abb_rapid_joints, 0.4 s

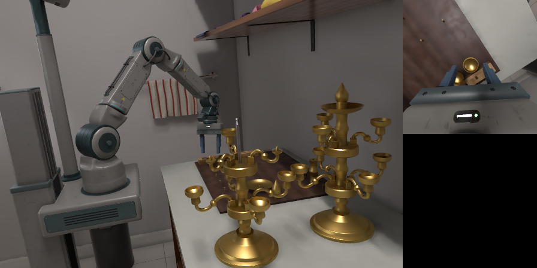R joints -37 38 -8 98 -1 55 155, 490 241 76, -11 -18 -98, -83 55 0, 61. Torso joints 512. Base. Camera 209 -1083 479, 18 96 -23, 97 -21 -10
MoveAbsJ [-37.2,38.1,-7.7,98.0,-0.9,55.0,154.7], vmax, fine, tool0;
g_MoveTo 61.0;
Set_torso [511.5];
Set_base [0.0,0.0,0.0];

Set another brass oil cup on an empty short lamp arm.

MoveAbsJ [-37.2,38.1,-7.6,98.0,-0.8,54.7,154.6], vmax, fine, tool0;
g_MoveTo 52.0;
